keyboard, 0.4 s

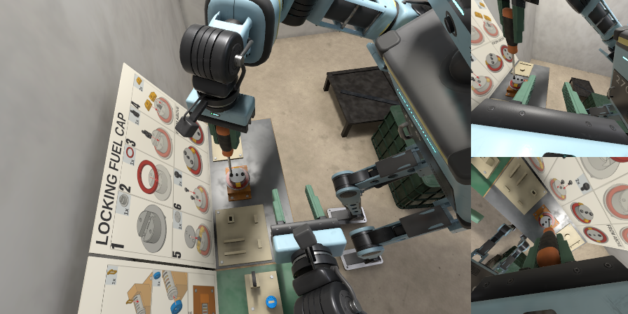R -50 448 317, 0 100 -1, -93 0 37, 29. L 77 478 203, -10 25 96, 99 -1 10, 54. Base. Camera 649, -6 85 52, 100 7 0

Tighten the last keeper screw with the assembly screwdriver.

R> d2 s2 e32 x29
